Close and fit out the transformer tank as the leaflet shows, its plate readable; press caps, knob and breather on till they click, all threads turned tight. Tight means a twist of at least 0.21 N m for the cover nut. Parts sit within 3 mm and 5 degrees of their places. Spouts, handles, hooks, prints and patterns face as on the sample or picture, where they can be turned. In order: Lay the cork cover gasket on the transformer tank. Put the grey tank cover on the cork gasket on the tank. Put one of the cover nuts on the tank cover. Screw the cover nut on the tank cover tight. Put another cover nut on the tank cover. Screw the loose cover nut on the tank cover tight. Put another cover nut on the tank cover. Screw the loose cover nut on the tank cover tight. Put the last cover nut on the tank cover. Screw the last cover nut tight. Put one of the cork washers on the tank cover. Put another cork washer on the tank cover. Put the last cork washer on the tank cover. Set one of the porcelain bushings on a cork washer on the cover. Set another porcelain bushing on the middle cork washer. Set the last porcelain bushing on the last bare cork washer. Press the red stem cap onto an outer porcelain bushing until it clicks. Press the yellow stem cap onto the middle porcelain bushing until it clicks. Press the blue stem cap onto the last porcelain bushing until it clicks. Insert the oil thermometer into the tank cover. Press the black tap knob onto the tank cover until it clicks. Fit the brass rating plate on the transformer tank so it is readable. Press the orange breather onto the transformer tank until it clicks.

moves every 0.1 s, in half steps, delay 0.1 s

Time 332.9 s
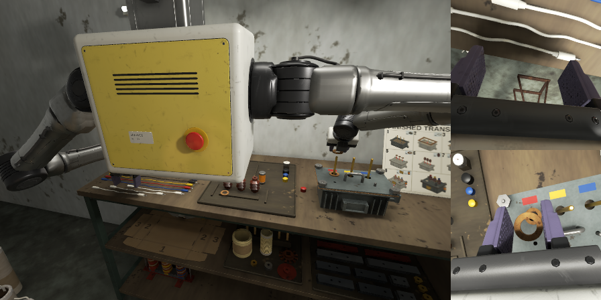C522 R609584457523573564595499468037e624519354 L382629474500600500598500478094e342572403

R559516495499500499500
R527528497
R506522500
R500508500
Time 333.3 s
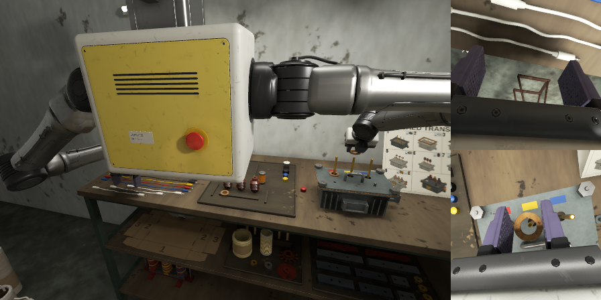C522 R620587456523573564595498468037e624519353 L382629474500600500598500478094e342572403

R499500499500500500500
hold
R500502500
R500512500501502501500
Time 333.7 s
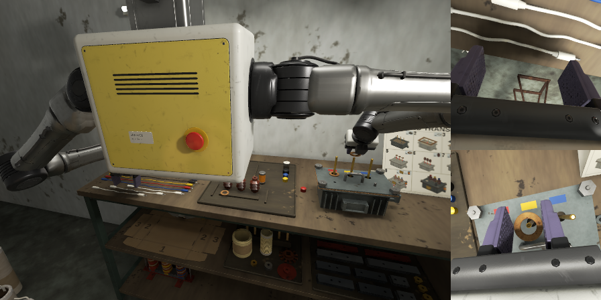C522 R620587456523573564595498468037e624519353 L382629474500600500598500478094e342572403

R500524500502502504500
R499540501
R500554500
R500560500
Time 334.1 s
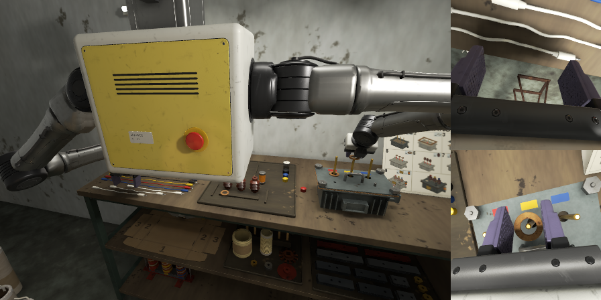C522 R620596456522573565595500468037e624520357 L382629474500600500598500478094e342572403

R500560500
R500552500
R500544500
R500534500e502508524
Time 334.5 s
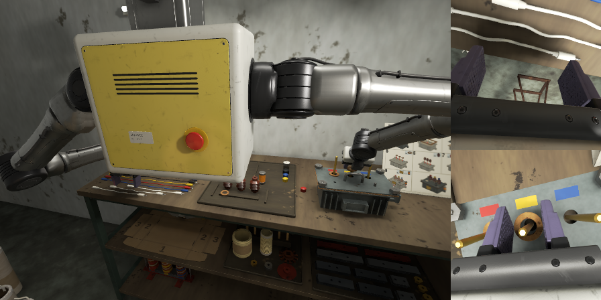C522 R620607456522573565595500467037e625524363 L382629474500600500598500478094e342572403

R499522499e502500518
R500510500e500500508
hold
hold
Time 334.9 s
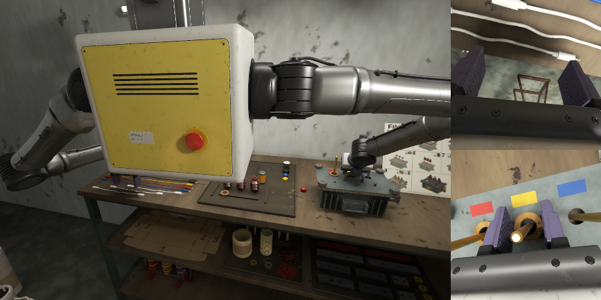C522 R620610456522573565595500467037e625524365 L382629474500600500598500478094e342572404

hold
R501500501
R503500500
hold
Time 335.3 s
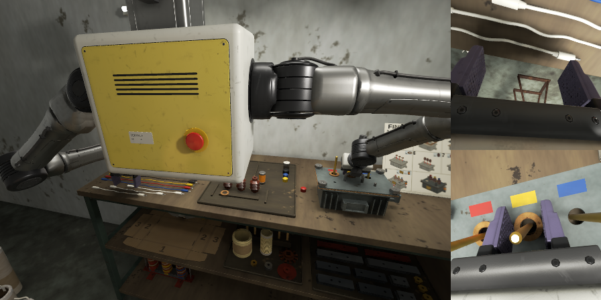C522 R620611456522573564595500468037e625524365 L382629474500600500598500478094e342572403

hold
hold
R501500501500502500510
hold
R499500501500500500500
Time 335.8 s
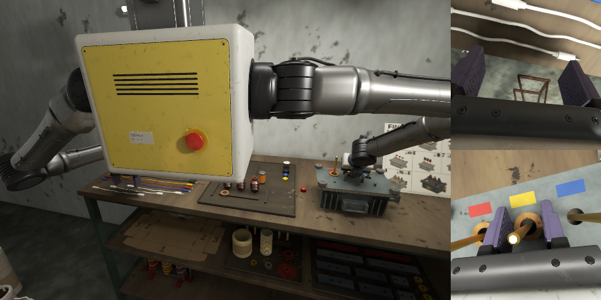C522 R621610456523573564594500467040e625524366 L382629474500600500598500478094e342572403

hold
hold
hold
R500490500
R500474500
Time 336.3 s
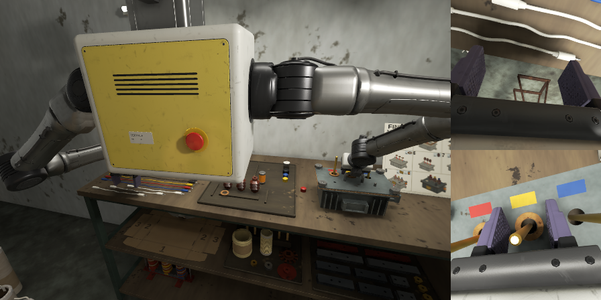C522 R620610456522573564594500467047e625524365 L382629474500600500598500478094e342572404

R501448499
R500422500
R494406500500500500503
R483402504
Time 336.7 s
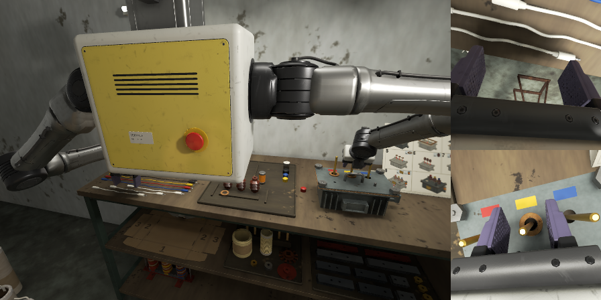C522 R620597456523573564594500467047e624520357 L382629474500600500598500478094e342572403

R456424506
R422464508
R399500510
R393522510
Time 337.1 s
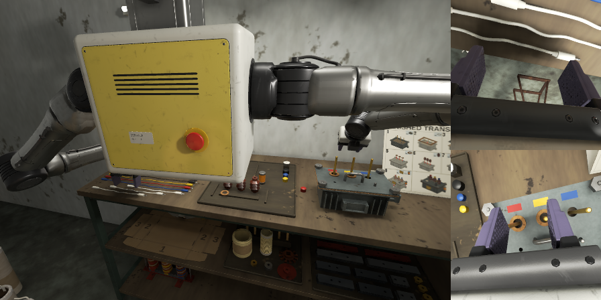C522 R608584457523573564594500467050e624520358 L382629474500600500598500478094e342572403

R396530510
R396530510e501518593
R394530509
R394528512
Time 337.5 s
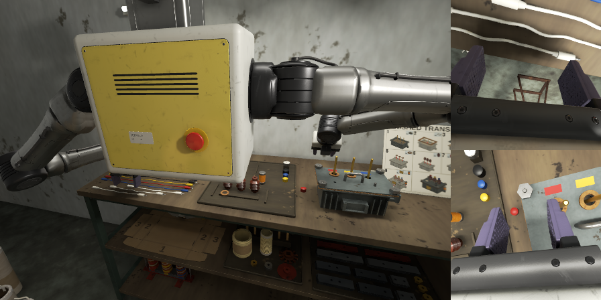C522 R582591459523573564594500467050e625524377 L382629474500600500598500478094e342572404

R394532509499500499500
R394530509
R394530509
R396530510e448552613
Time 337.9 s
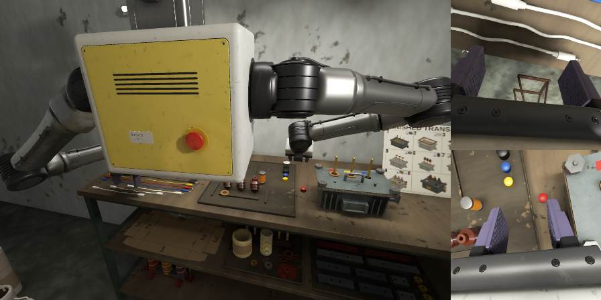C522 R559598461523573564594499467050e618534401 L382629474500600500598500478094e342572404

R396530510e437552610
R396530510
R394530509
R394530509
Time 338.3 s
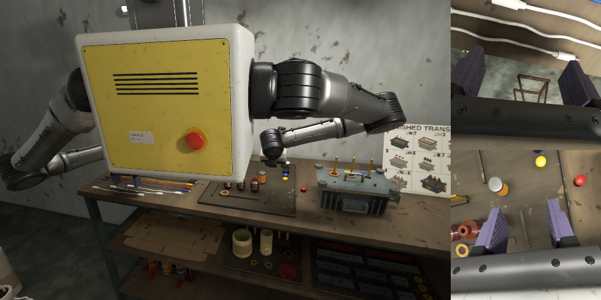C522 R539604463523573564594499467050e603547423 L382629474500600500598500478094e342572404

R396528510
R396530510
R394530509499500499500
R396530507
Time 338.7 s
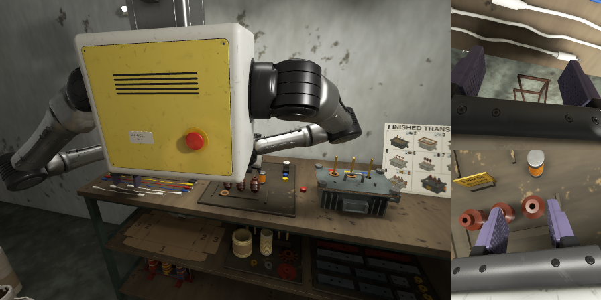C522 R513611465524573564594498467050e582560437 L382629474500600500598500478094e342572404

R403534508e401540537
R411542508
R434546507
R465544503500500500500
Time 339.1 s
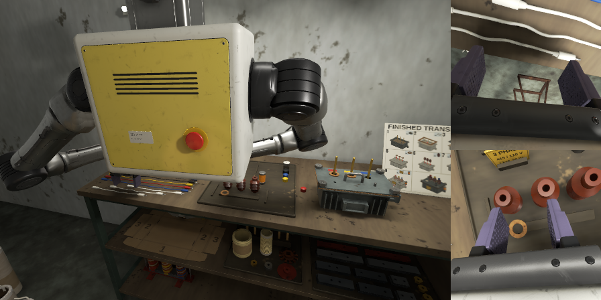C522 R494619467524573564594498466050e563568442 L382629474500600500598500478094e342572404

R490530499
R501514499
R500502500
hold
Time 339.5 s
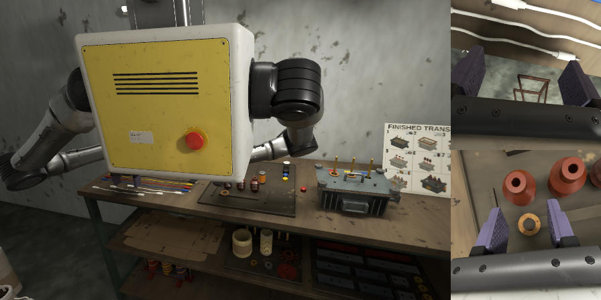C522 R493624467524573564594498466050e561570441 L382629474500600500598500478094e342572403

hold
R500514500501502501497
R499528501502504504500
R497538500
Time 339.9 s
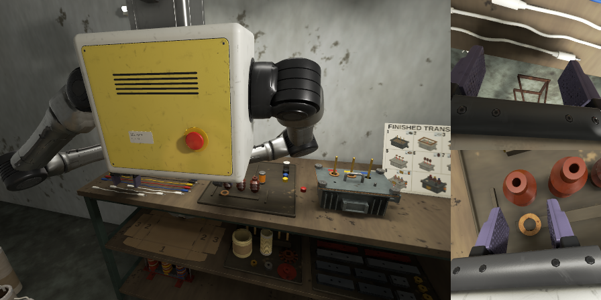C522 R493626467524573564594500465050e561572440 L382629474500600500598500478094e342572403

R500542500
R500536500
R500526500
R500512500
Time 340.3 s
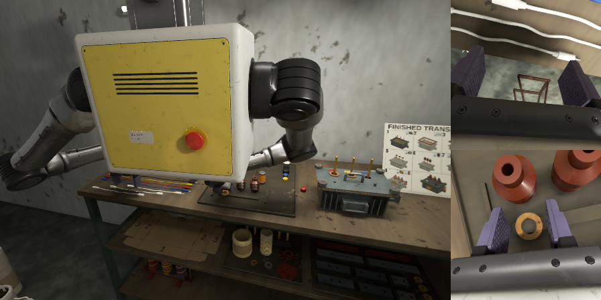C522 R493634467524573564594500465047e559575439 L382629474500600500598500478094e342572403

hold
R500500500
R500500500500502500487
hold
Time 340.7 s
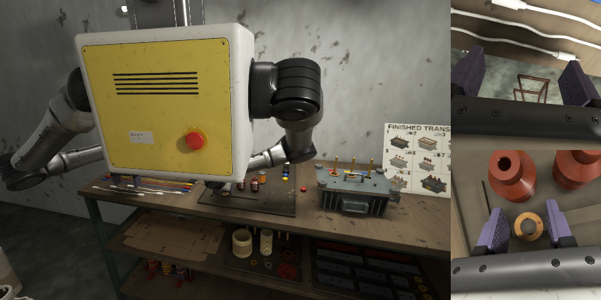C522 R493634467524573564593500464047e559575438 L382629474500600500598500478094e342572403

hold
hold
hold
hold
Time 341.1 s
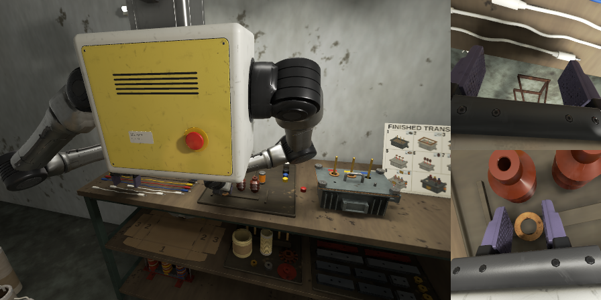C522 R493634467525573563593500464037e559575438 L382629474500600500598500478094e342572403

hold
hold
R500484500
R503464500
R514438499
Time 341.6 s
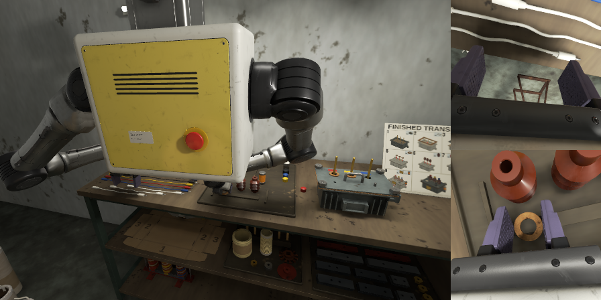C522 R493629467525573563593500464037e560574439 L382629474500600500598500478094e342572403

R525420499
R545416495
R563422493500502500500
R579432491e579448491
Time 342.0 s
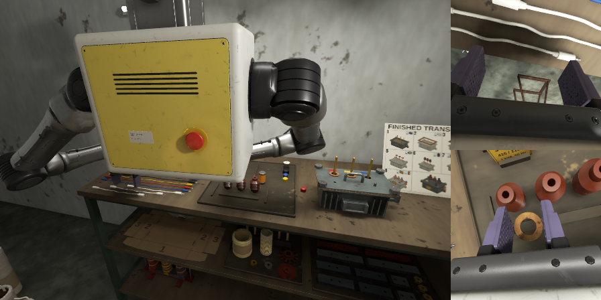C522 R502613466525573563593500464037e571565440 L382629474500600500598500478094e342572403

R590444490500504500500
R596456490
R600464489500504497500
R603470488
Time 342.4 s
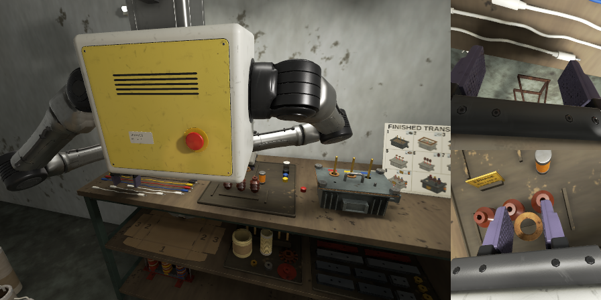C522 R525602463527573563592500461037e591554433 L382629474500600500598500478094e342572403

R603474488500504500500
R603476488500504500500
R604476490
R604476490500504500500
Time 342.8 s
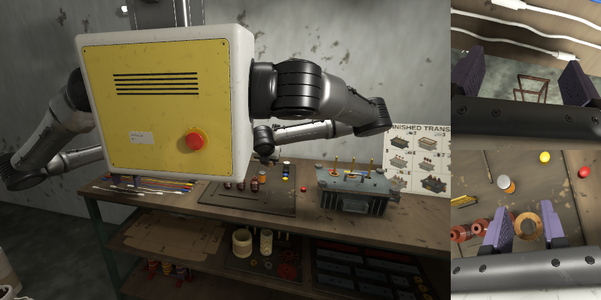C522 R548597461528573562591500459037e609543416 L382629474500600500598500478094e342572403

R604476487e562440402
R603476488499504499500
R603476488
R603476488501504499500
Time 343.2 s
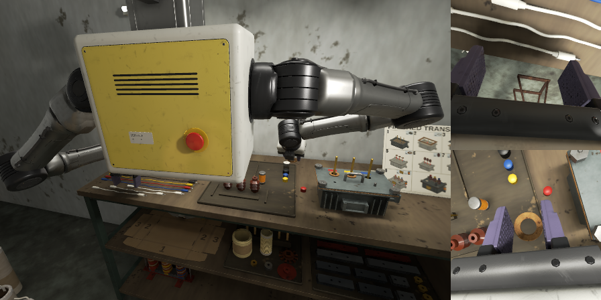C522 R570591459530574561590499457037e621531394 L382629474500600500598500478094e342572403

R604476487
R603476488500502500500
R606478488500504500500
R604476490500504500500
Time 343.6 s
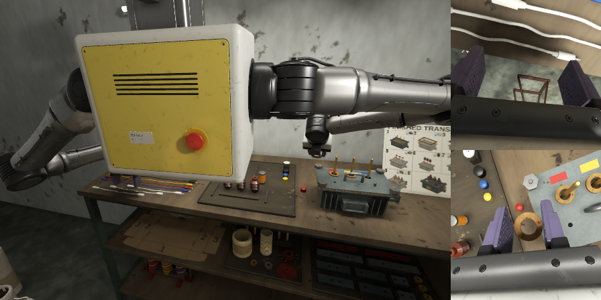C522 R593586456532573560589499454037e625523371 L382629474500600500598500478094e342572403

R603476488499504499500
R603476488
R603476488501504499500
R604478487
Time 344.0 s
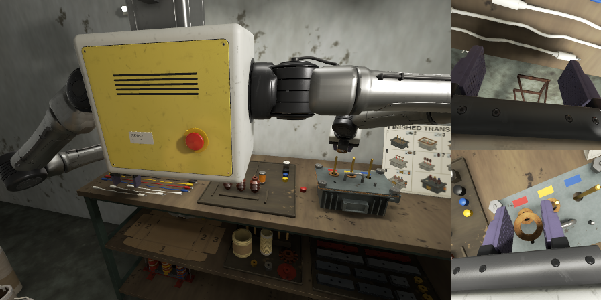C522 R613582454533573560588498453037e624519355 L382629474500600500598500478094e342572403

R603484488500504500500
R596504490
R580524492500502500500
R548536492
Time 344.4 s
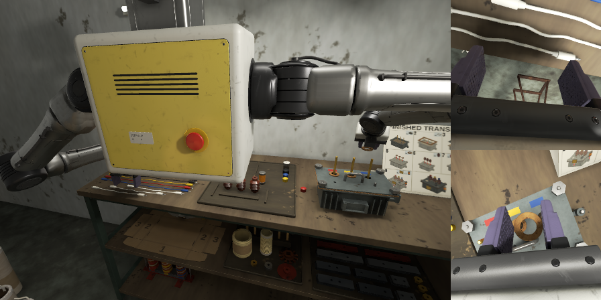C522 R633582452534573559587499451037e623518349 L382629474500600500598500478094e342572403

R520536496
R503522500
hold
hold
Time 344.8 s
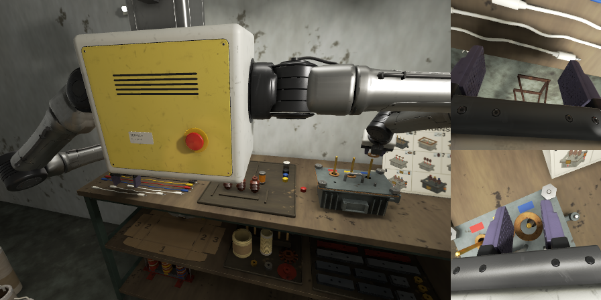C522 R636587451534573559587499451037e623518350 L382629474500600500598500478094e342572404

hold
R500512500500504500500
R500526500501506501500
R500542500501504501500
R500552500
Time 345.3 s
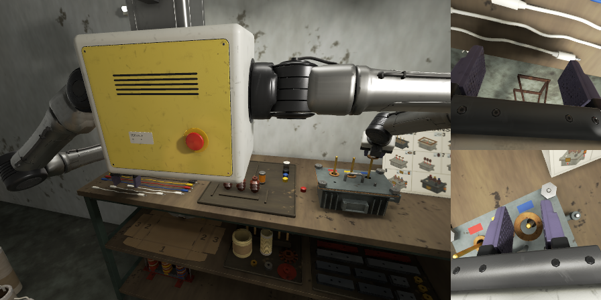C522 R636591451535573558586499449037e624519353 L382629474500600500598500478094e342572404

R500560500
R500560500
R499554499
R499544499
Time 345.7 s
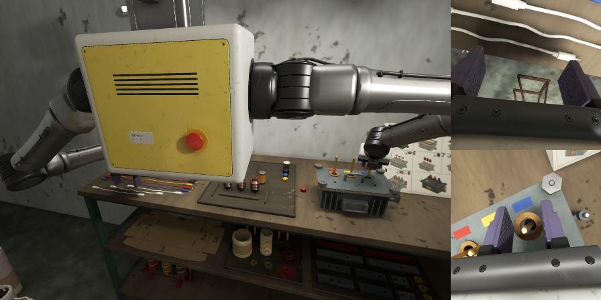C522 R636605451536573558586500448037e624522359 L382629474500600500598500478094e342572404

R500534500
R500524500
Re503500511
R500504500
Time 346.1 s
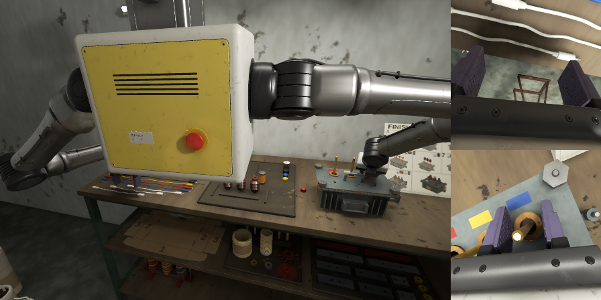C522 R636611451536573558586499448037e625524362 L382629474500600500598500478094e342572404

hold
hold
R500500497500500500510
hold
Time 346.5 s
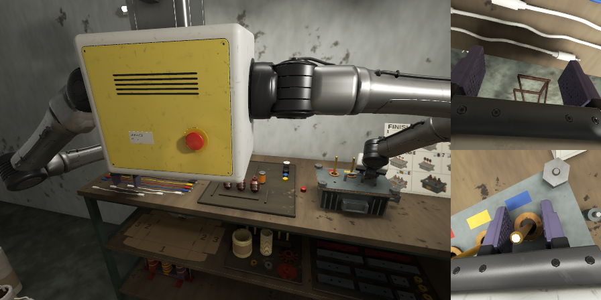C522 R636611451536573558586499448037e625523363 L382629474500600500598500478094e342572403

R500498500
hold
hold
hold
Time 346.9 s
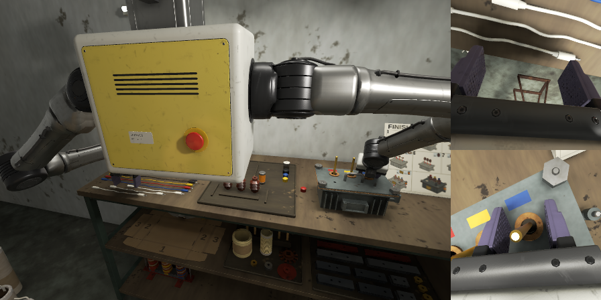C522 R636610451536573558586500448047e625523363 L382629474500600500598500478094e342572403

R500498500
R500484500
R500464500
R501436501
R499412501500502500509
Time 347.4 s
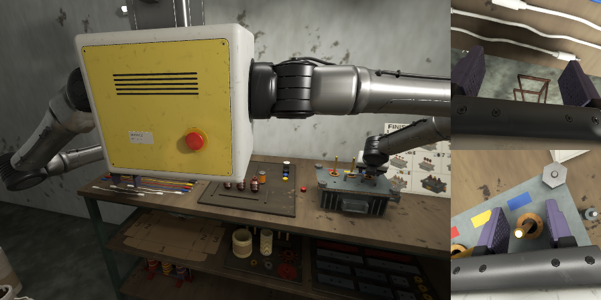C522 R636602451536573558586499448047e624521358 L382629474500600500598500478094e342572403

R490402502499502501500
R475408504499504504500
R441440511498512514500
R410478515495520523500
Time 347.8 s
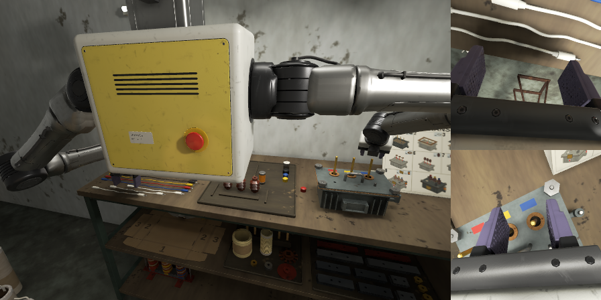C522 R629584452535575556583503444056e623518352 L382629474500600500598500478094e342572403

R396504519494524527500
R395516517494526527500
R395522517494526527500
R396524516493528526500e505510583
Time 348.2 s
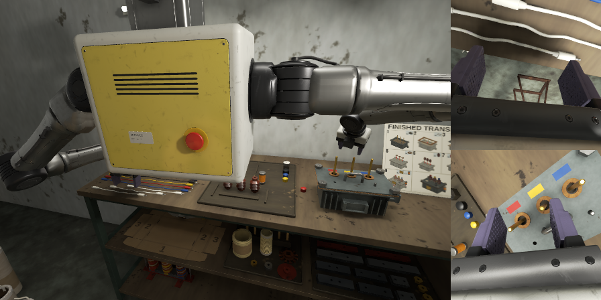C522 R609586455529583547571514431056e625521364 L382629474500600500598500478094e342572404

R396524516492528523500e500508592
R395522517492528523500
R393526516490528523500
R395524517491530522500
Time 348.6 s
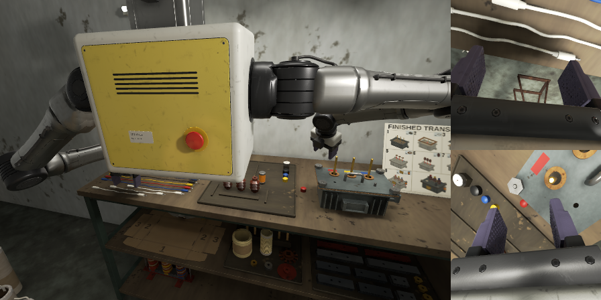C522 R587591459523590537552521417056e624523384 L382629474500600500598500478094e342572404

R396522516490530520500
R396522516490530520500e470520600
R396522516488530519500
R395520517489532517500
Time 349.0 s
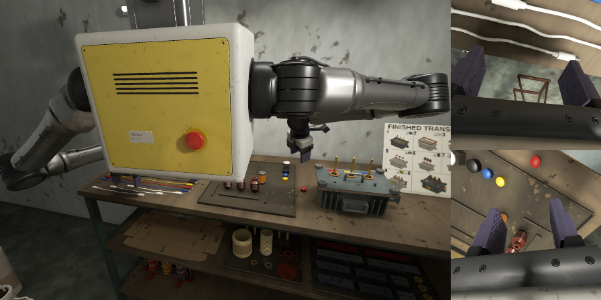C522 R564596462516595525528520406056e618529406 L382629474500600500598500478094e342572404

R393524516489532517500
R394528514487532518500
R400536514485532516500
R406546514486530515500
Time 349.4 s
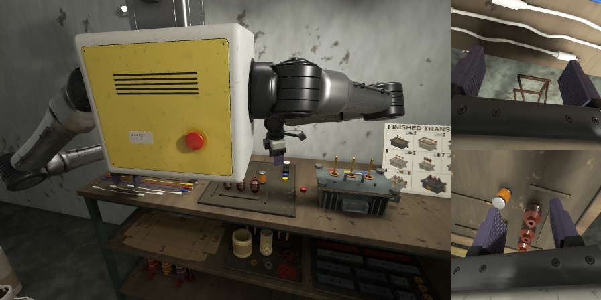C522 R538603466507599511499511401056e606538424 L382629474500600500598500478094e342572404

R424562512486530512500e444550549
R445572507488528510500e453548530
R470564503490520507500
R487544499495512506500
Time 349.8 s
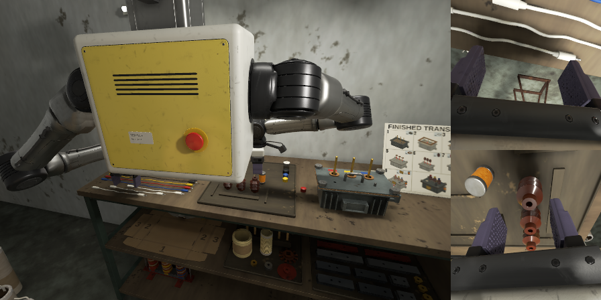C522 R526615468502600502481502402056e595548432 L382629474500600500598500478094e342572404

R499524499497506503500
hold
hold
hold
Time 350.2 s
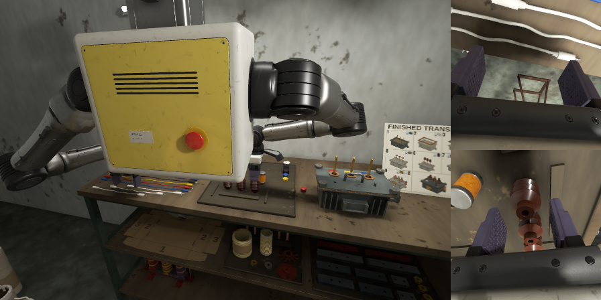C522 R525620467500600500477500403056e595550431 L382629474500600500598500478094e342572403

R499508501501504499500
R499518501501506499500
R499536501
R500546500
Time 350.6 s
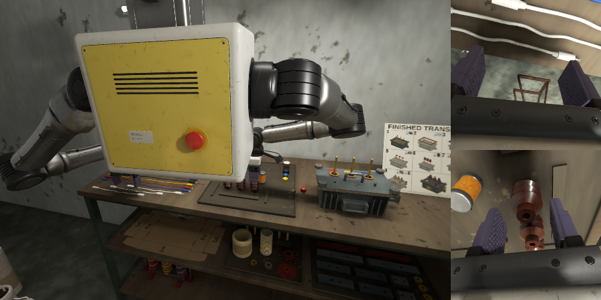C522 R525624468500600500474500403056e593553431 L382629474500600500598500478094e342572403

R501542499
R500528500
R500514500
hold
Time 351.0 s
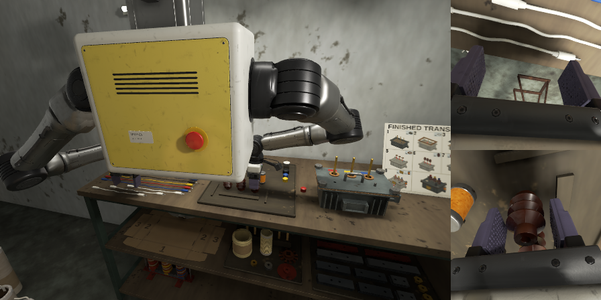C522 R525631468500600500474500403056e592556430 L382629474500600500598500478094e342572403

hold
R500498500500500500460
R500500500500500500460
R500500500500500500460
R500500500
R500500500500500500460
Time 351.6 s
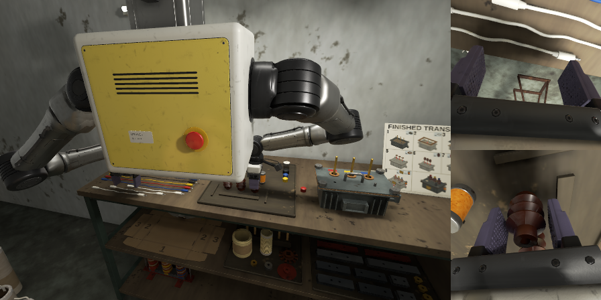C522 R525631468500600500474500403043e592556430 L382629474500600500598500478094e342572403

R500500500500500500490
R500500500500500500490
R500500500500500500490
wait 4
R500484500
R500466500
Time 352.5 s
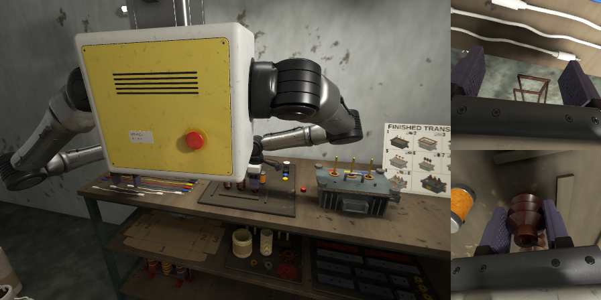C522 R525630467500600500474500403042e592555430 L382629474500600500598500478094e342572403

R500440503
R506422503
R530420497e536450490
R558430490e551446471
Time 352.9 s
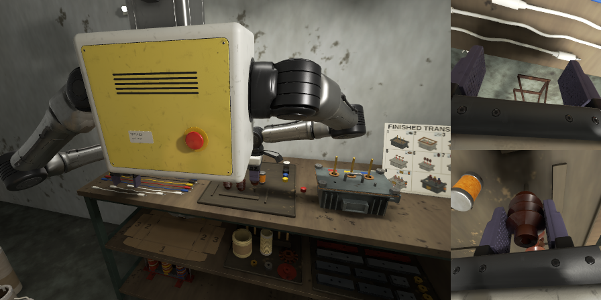C522 R526617468500600501474501403042e597548430 L382629474500600500598500478094e342572403

R580444487
R589456486
R593460487
R593460487500498500500
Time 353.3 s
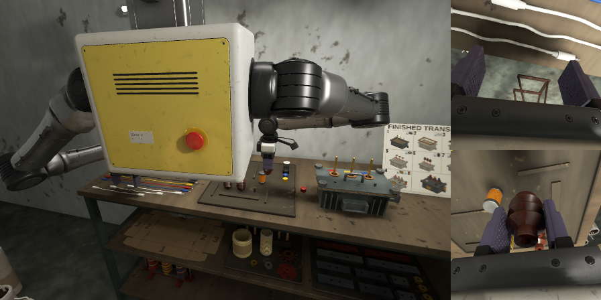C522 R546604465500600500474500403042e610538418 L382629474500600500598500478094e342572403

R593458487
R591460486
R591460486
R593460487
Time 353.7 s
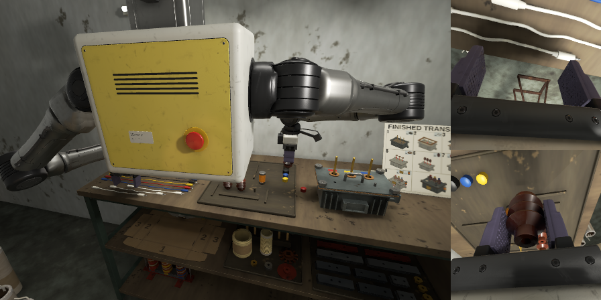C522 R566595462500600501475501403042e619530402 L382629474500600500598500478094e342572403

R594460486499498499500
R593460487e521468435
R593460487e516470441
R591460486500500500500e513474441
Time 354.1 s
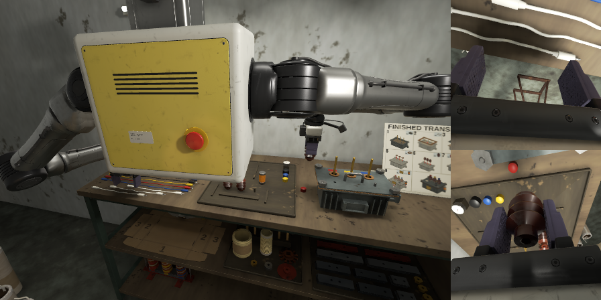C522 R586586459500600500476500403042e623524388 L382629474500600500598500478094e342572403

R587460488
R579468488
R555488493
R530508497
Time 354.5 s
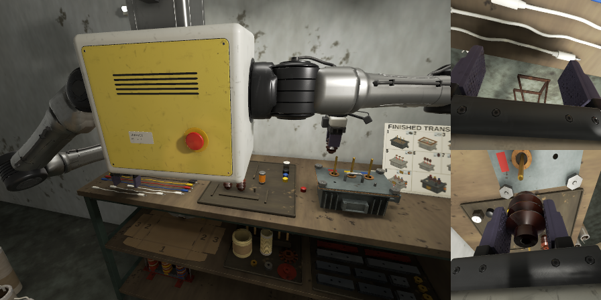C522 R602580457500600500476500403042e625521379 L382629474500600500598500478094e342572403

R511512500
hold
hold
hold
